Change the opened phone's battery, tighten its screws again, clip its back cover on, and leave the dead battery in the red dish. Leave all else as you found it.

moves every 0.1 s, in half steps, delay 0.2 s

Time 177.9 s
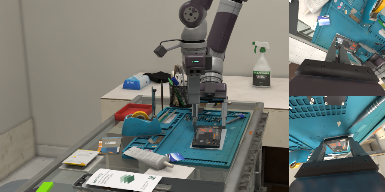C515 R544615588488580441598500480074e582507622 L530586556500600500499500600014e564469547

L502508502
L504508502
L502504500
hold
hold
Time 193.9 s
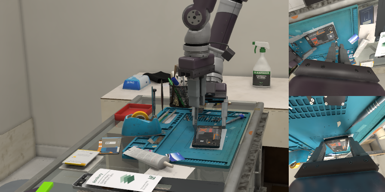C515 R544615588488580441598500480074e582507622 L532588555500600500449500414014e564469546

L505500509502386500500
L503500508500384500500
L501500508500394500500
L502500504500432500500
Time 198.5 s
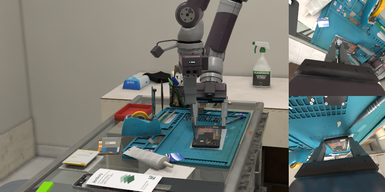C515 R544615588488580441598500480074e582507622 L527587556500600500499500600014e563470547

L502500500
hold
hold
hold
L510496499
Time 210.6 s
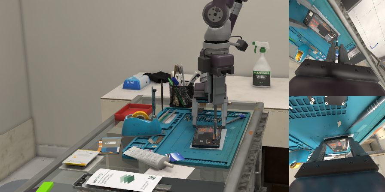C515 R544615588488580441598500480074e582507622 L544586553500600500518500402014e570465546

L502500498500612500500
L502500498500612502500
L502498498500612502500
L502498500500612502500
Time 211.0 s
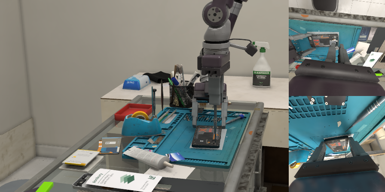C515 R544615588488580441598500480074e582507622 L544587553501600501441501419014e570465546

L502498500498610500500
L502498500498610500500
L502498500500610500500
L502498502500610502500
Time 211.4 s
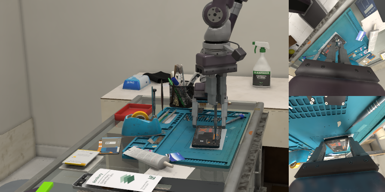C515 R544615588488580441598500480074e582507622 L544586553501600500401501487014e570465546

L502498502500612502500
L502498500500612500500
L502498500500610500500
L502498500500610500500
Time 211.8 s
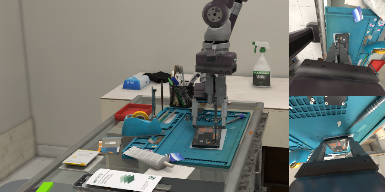C515 R544615588488580441598500480074e582507622 L544586553500600500422500562014e570465546

L502498502500612500500
L502498502500604500500
L502498502502566502500
L502500500502526502500
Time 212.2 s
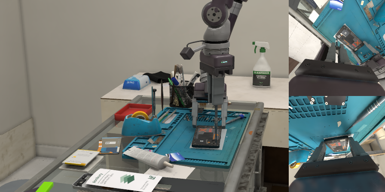C515 R544615588488580441598500480074e582507622 L544586553501600500489500599014e570465546

L502500500500504500500
hold
L502498500
hold
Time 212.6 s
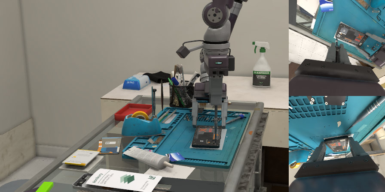C515 R544615588488580441598500480074e582507622 L544587553500600500500500600014e570465546

hold
L502500500
L500504500
L500504500
L502504500
hold
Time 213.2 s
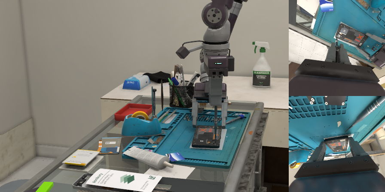C515 R544615588488580441598500480074e582507622 L543587553500600500500500600014e569466546

hold
hold
hold
hold
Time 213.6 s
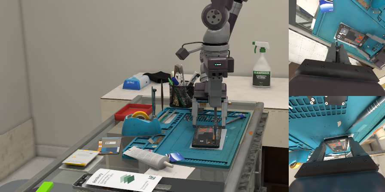C515 R544615588488580441598500480074e582507622 L543588553500600500500500600014e569466546

L502502500
L502502500500496500500
L504502500500488500500
L504502500500484500500
L502502498500482500500
L502502498500478500500
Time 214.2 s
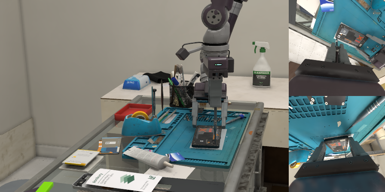C515 R544615588488580441598500480074e582507622 L543588553500600500495500600014e569466546

L502502498500472500500
L502502500500464500500
L502502500500458500500
L502502498500448500500
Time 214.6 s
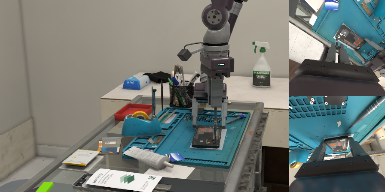C515 R544615588488580441598500480074e582507622 L543588553500600501477499597014e569466546

L504502498500434500500
L504502498500414500500
L504502498500396500500
L504502498500386498500
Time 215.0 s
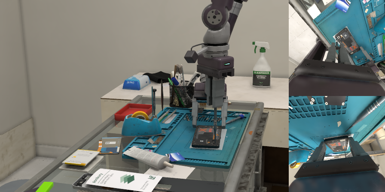C515 R544615588488580441598500480074e582507622 L543588553500600501439499580014e569466546

L504502498500384498500
L504502498500384498500
L504502500500382500500
L504502500500384500500
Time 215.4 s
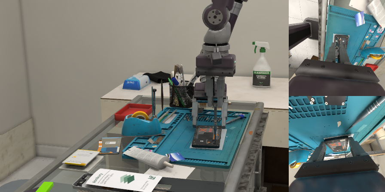C515 R544615588488580441598500480074e582507622 L544588552500600501401500511014e569466545

L504500500500384498500
L504500500500382498500
L504500502500384500500
L504500502500384500500
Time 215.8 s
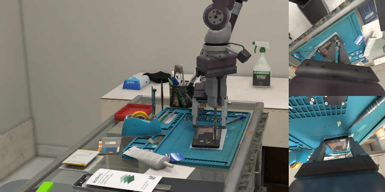C515 R544615588488580441598500480074e582507622 L544588552500600501425500434014e569466546

L504500502500384500500
L504500500500384500500
L504500500500386500500
L502500500500384500500
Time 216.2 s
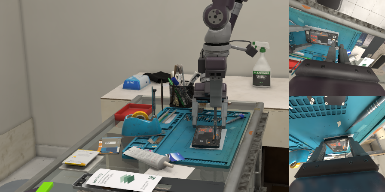C515 R544615588488580441598500480074e582507622 L544588553500600500499500400014e569465546

L502500502500384500500
L502500502500384500500
L502500500500384500500
L502500500500384500500
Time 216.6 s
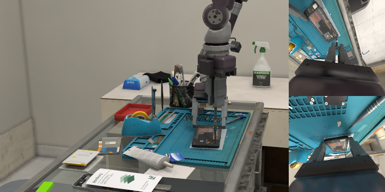C515 R544615588488580441598500480074e582507622 L544588553500600500573500432014e569466546

L500500500500386500500
L500500500500384500500
L502500500500382500500
L502500500500384502500
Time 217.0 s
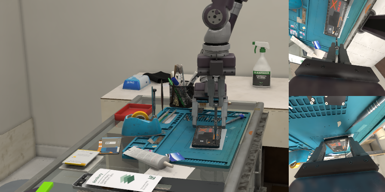C515 R544615588488580441598500480074e582507622 L544588553501600500600499509014e569466546

L500500500500392500500
L500496500500432500500
L502490498500472500500
hold
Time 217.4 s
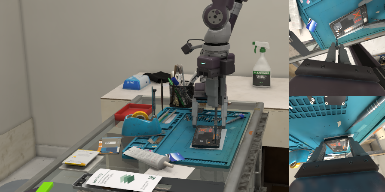C515 R544615588488580441598500480074e582507622 L544588553501600501565499576014e569466546

hold
hold
hold
L502498502498544500500
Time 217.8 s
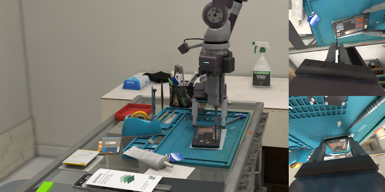C515 R544615588488580441598500480074e582507622 L544587553500600501560499580014e569465546

L502498502498590502500
L504498500500610500500
L506498501500610500500
L504498500500610500500
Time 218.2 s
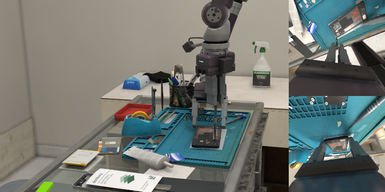C515 R544615588488580441598500480074e582507622 L544587553500600500592500540014e569465546

L504498500500612500500
L502498500500612500500
L502498498500610500500
L502498498500610500500
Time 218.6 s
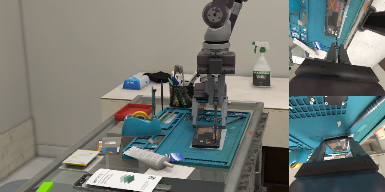C515 R544615588488580441598500480074e582507622 L544587553500600500592500462014e570465546

L504498498500612500500
L504498500500612500500
L502498500500612500500
L502498500500610500500
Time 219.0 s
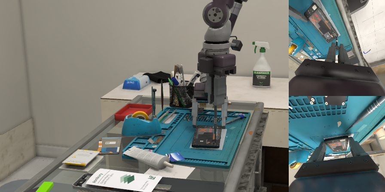C515 R544615588488580441598500480074e582507622 L544587553500600500537500407014e570465546

L502498498500610500500
L502498498500610500500
L502498500500612502500
L502498500500612502500
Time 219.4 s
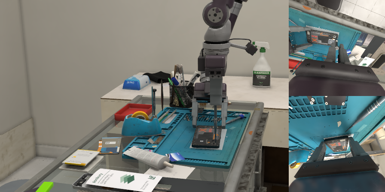C515 R544615588488580441598500480074e582507622 L544587552501600501459501409014e569465545

L502498500500612502500
L500498500498610500500
L500498500498610500500
L502498500500610500500
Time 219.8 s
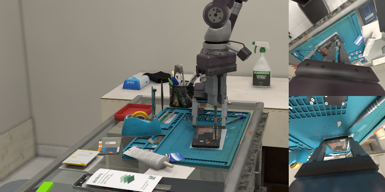C515 R544615588488580441598500480074e582507622 L544587552500600500406500467014e570465546

L502498500500610502500
L502498500500610502500
L502498502500612500500
L502498502500612500500
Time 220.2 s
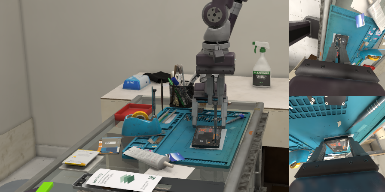C515 R544615588488580441598500480074e582507622 L544587552500600500411500545014e570465546

L502498502500610500500
L502498500500612500500
L502498500500604500500
L504500500502566502500
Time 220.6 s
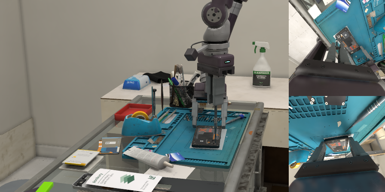C515 R544615588488580441598500480074e582507622 L544587553501600500471500596014e569465546

hold
L502500500500504500500
hold
hold
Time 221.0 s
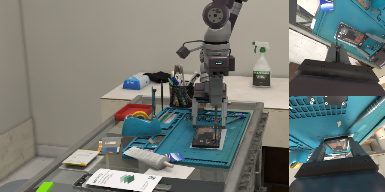C515 R544615588488580441598500480074e582507622 L544587553500600501500499600014e569465546

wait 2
L504500502
L502502502
L502502502
L502502502
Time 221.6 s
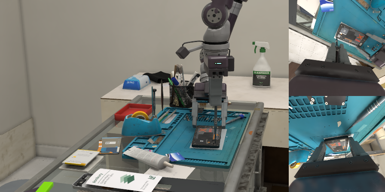C515 R544615588488580441598500480074e582507622 L544587553500600500500500600014e569465546

hold
hold
hold
L502500500
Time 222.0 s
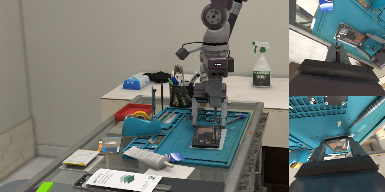C515 R544615588488580441598500480074e582507622 L543588553500600500500500600014e569466546

L502502500500494500500
L502502498500454500500
L502500498500412500500
L502500498500390500500
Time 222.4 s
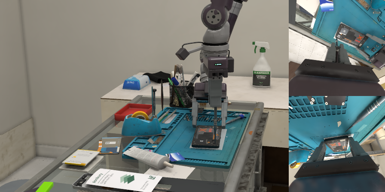C515 R544615588488580441598500480074e582507622 L543588553500600500487500599014e568466546

L502500498500384500500
L502500498500382500500
L502502498500384500500
L502502498500384500500
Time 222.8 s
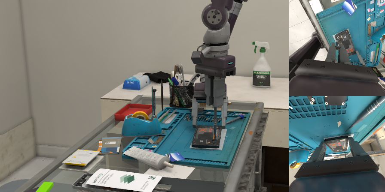C515 R544615588488580441598500480074e582507622 L543588553500600501414500550014e569466546

L504500500500384500500
L504500500500384498500
L504502500500384498500
L504502498500384500500
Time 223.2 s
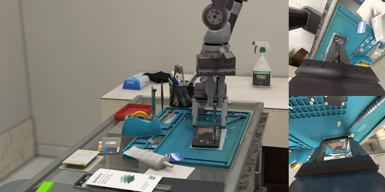C515 R544615588488580441598500480074e582507622 L543588553500600500402500480014e568466546

L504500500500384500500
L504500500500382500500
L504502500500384500500
L504500500502384500500
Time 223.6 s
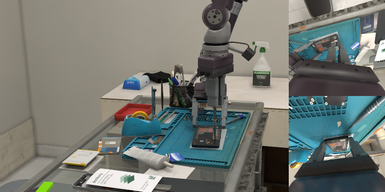C515 R544615588488580441598500480074e582507622 L544588553500600500449500414014e568466546

L504500500502384500500
L504502500500384500500
L504502502500384500500
L504500502500384500500
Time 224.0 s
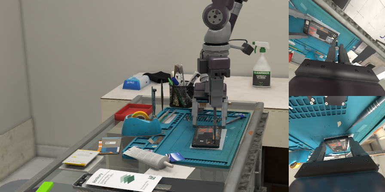C515 R544615588488580441598500480074e582507622 L544588553500600500530500405014e568465546

L502500500502386500500
L502502500502384500500
L502502500502386500500
L502500502500384500500
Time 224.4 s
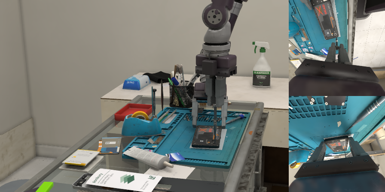C515 R544615588488580441598500480074e582507622 L544588553500600500591500458014e568466546

L502500502500384500500
L502500500500384500500
L502500500500392500500
L502496500500432502500
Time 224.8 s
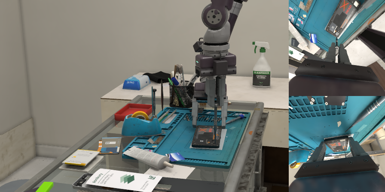C515 R544615588488580441598500480074e582507622 L544588553501600500592499539014e568466546

L502490500500482502500
L502490500500542500500
L504494500500588500500
L504498500500610500500
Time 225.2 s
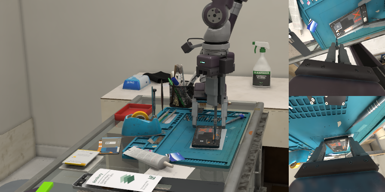C515 R544615588488580441598500480074e582507622 L544587553500600500584500555014e569465546

L504500500500614500500
L502498500500614500500
L502498500500614500500
L502498498500614500500
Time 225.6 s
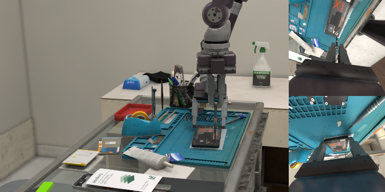C515 R544615588488580441598500480074e582507622 L544587553500600500597500477014e569465546

L504498498500616500500
L502498500500614500500
L502498500500614500500
L502498500500614500500
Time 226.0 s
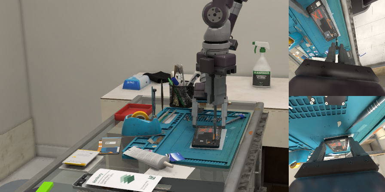C515 R544615588488580441598500480074e582507622 L544586553500600500548500413014e569465546

L502498498500616502500
L502500500500616502500
L502500500500614500500
L502498500498616500500
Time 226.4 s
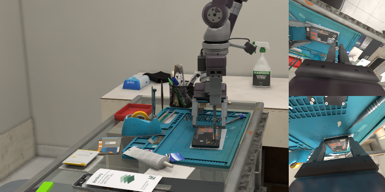C515 R544615588488580441598500480074e582507622 L544587553500600501459501409014e569465546

L502498500498616502500
L502498500500614502500
L502498500500614500500
L502498500500616500500
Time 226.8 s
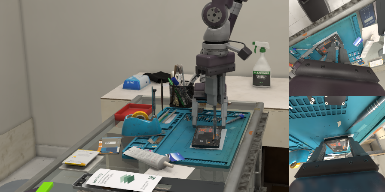C515 R544615588488580441598500480074e582507622 L544587553500600500405500470014e569465546

L502498500500614500500
L502498500500614500500
L502498502500616502500
L504498502500614502500
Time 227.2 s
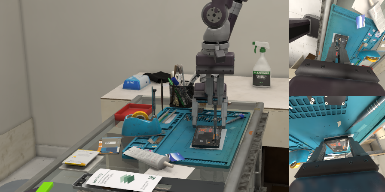C515 R544615588488580441598500480074e582507622 L543587553501600500409501541014e569465546

L504498500500616502500
L502498500500616500500
L502498502500606500500
L502498502500568500500
